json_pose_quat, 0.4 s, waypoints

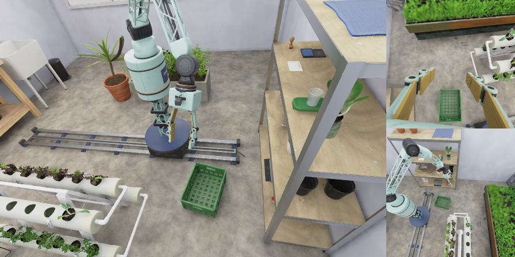R 462 -760 1067, -13 -43 -89, -96 29 0, 95. Base. Camera 713 -1340 1769, -21 67 -71, 98 18 -12
{"arm": {"position": [0.462, -0.760, 1.067], "rotation": [0.186, 0.578, -0.782, 0.140], "gripper": 0.095}, "base": [0.000, 0.000, 0.000]}

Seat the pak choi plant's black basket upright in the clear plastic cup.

{"arm": {"position": [0.334, -0.838, 1.023], "rotation": [0.224, 0.460, -0.851, 0.120]}}
